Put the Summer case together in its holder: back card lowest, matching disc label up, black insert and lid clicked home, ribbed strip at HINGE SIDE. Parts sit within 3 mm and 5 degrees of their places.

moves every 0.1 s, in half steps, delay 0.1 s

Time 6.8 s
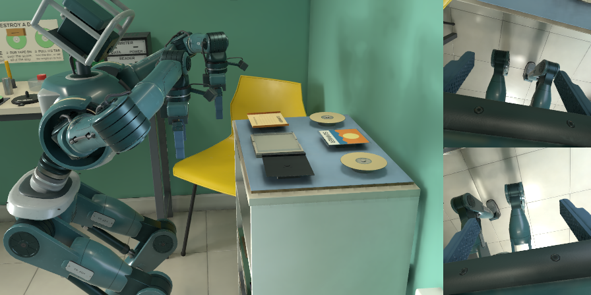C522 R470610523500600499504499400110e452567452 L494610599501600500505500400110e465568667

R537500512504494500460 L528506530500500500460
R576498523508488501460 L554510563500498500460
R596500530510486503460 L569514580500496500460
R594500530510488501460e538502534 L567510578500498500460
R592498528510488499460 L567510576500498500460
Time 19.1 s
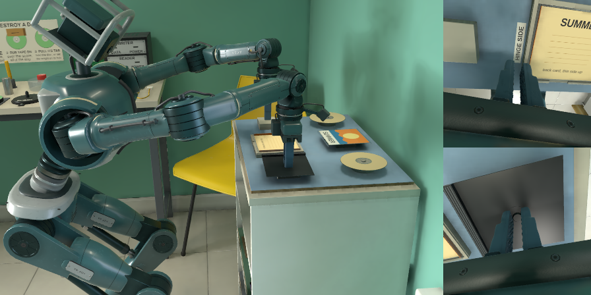C522 R539626526499600499501499400013e479576483 L530614601497599487488487402010e475577653

R500476500 L469462550480526501500
R500480502 L480476531488516501500
L493492512
L500500498500502502500
hold
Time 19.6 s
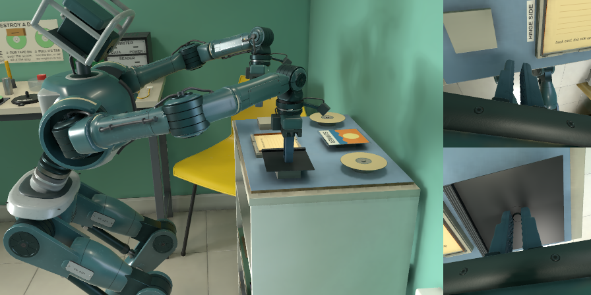C522 R539622526499600499501499400013e479574483 L526608608494598479476478405010e471577661

L500500500
R500500506
R499500540
R495500578500498500500
R492500599
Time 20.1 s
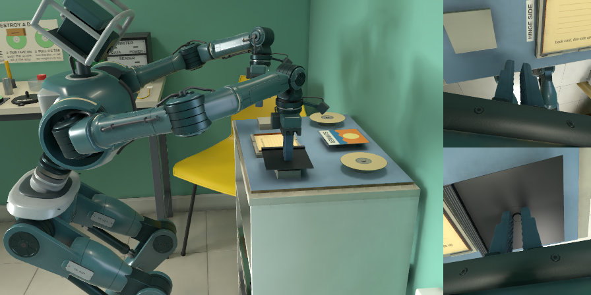C522 R539622537499600499502499400013e481574489 L526608608494598479476478405010e471577661

R492500603502498500500
R494500601502498502500e513496579
R494502601e509496586
R494502595500498500500
R496504588
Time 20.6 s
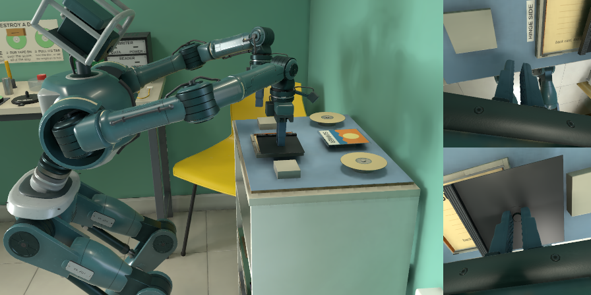C522 R537623563498600499503499400013e484574510 L526608608494598479476478405010e471577661

R497506574502498500500
R496510556
R496508530
R499504512
hold
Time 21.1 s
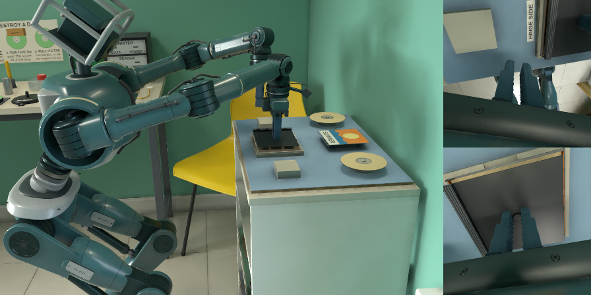C522 R537624573498600500504500400013e484576521 L526608608494598479476478405010e471577661

hold
R500504498502498502500
R500508496504498504500
R504508494
R506504494
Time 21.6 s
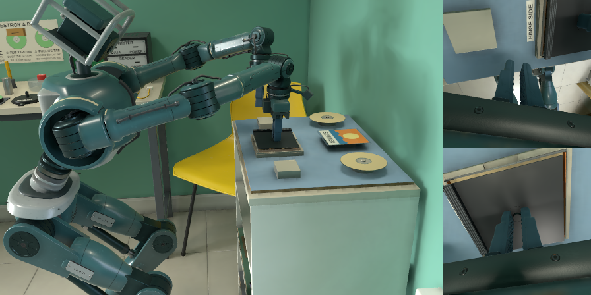C522 R537625572496600502505502400012e484577520 L526608608494598479476478405010e471577661

R504502496
R502504498498500498500
R500506500496500496500
R500506500496500496500
R500504500
